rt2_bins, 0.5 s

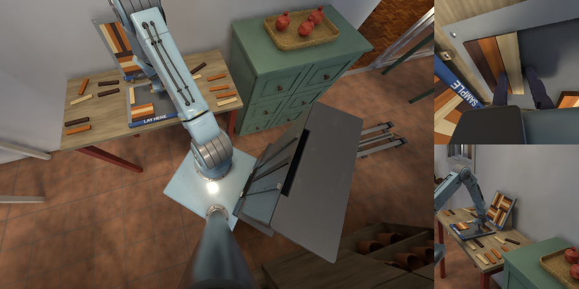R 549 -248 36, 13 -12 -98, -69 70 -18, 30. Camera -33 135 685, 17 -32 -93, -88 -48 0

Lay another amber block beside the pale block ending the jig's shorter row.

0 129 127 130 128 128 128 148
